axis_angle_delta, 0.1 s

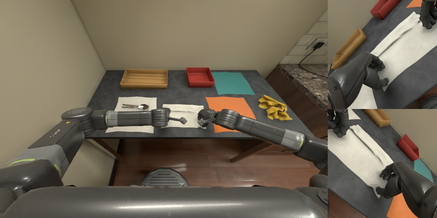R 405 -230 16, 0 0 -100, 99 17 0, 32, tips 15 23 124, 21 70 126, 4 70 125, -13 70 122, -28 72 110. L 412 -15 15, 0 0 -100, -98 17 0, 32, tips 15 -23 124, 21 -70 125, 4 -70 125, -13 -70 122, -27 -72 110. Base. Head 0 53. Camera 68 -2 593, 60 0 -80, 0 -100 0

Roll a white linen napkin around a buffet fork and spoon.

right position: -0.1 0.0 -0.4; gripper: 3.1; thumb: 0.0 0.0 0.0; index: 0.0 0.0 0.0; middle: 0.0 0.0 0.0; ring: 0.0 0.0 0.0; little: 0.0 0.0 0.0
left position: -0.1 0.0 -0.3; gripper: 3.2; thumb: 0.0 0.0 0.0; index: 0.0 0.0 0.0; middle: 0.0 0.0 0.0; ring: 0.0 0.0 0.0; little: 0.0 0.0 0.0
base: 0.0 0.0 0.0
